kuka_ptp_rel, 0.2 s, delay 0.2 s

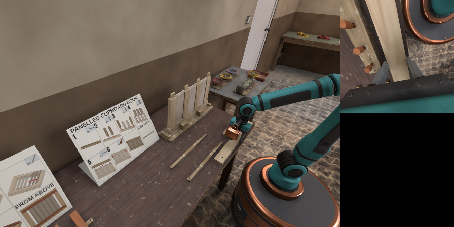R joints -29 -18 134 0 64 -61, 386 181 32, 0 0 -100, -100 1 0, 50. Base. Camera 195 1075 774, 51 -64 -58, -77 -64 3

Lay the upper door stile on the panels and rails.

PTP_REL {A1 -0.01, A2 -0.48, A3 -1.00, A4 -0.01, A5 1.47, A6 0.02}
GRIP(37.2)
